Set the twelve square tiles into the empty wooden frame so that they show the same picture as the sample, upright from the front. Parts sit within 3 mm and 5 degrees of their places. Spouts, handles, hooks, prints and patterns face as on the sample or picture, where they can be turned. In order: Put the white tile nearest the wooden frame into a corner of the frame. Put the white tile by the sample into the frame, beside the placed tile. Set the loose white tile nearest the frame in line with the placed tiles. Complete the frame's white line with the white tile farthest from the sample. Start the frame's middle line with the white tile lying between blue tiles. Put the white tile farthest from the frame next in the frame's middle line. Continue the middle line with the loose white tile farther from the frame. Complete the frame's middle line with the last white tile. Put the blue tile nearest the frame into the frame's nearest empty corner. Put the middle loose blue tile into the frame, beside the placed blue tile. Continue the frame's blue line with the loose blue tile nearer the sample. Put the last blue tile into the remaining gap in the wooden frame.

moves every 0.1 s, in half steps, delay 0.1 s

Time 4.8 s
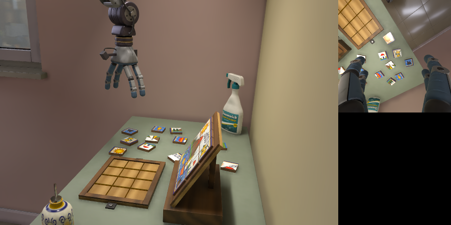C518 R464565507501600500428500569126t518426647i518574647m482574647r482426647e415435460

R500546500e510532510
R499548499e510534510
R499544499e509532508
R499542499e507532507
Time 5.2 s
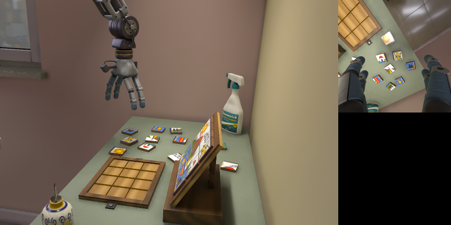C518 R464574507501600501428500569126t518426647i518574647m482574647r482426647e417442463

R499544499e509534508
R499542499e507534507
R499544499e507534507
R499542499e506534505
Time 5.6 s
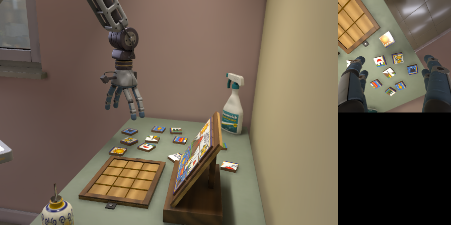C518 R464583507501600501428500569126t518426647i518574647m482574647r482426647e419449464

R499544499e506536505
R500544497e506536505
R500542497e504536504
R497538497e501534501
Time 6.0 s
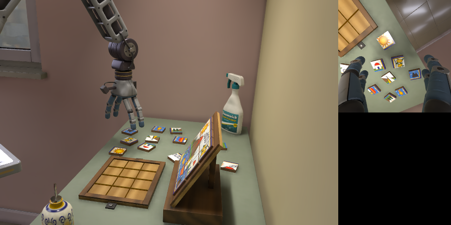C518 R464592506501600501428500569126t518426647i518574647m482574647r482426647e420456466

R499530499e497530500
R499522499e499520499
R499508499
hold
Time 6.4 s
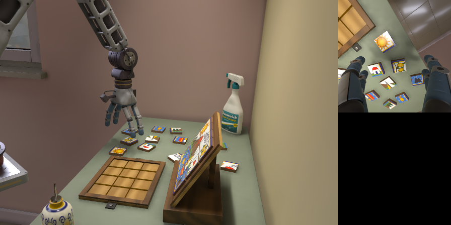C518 R463599506501600501428500569126t518426647i518574647m482574647r482426647e420462466

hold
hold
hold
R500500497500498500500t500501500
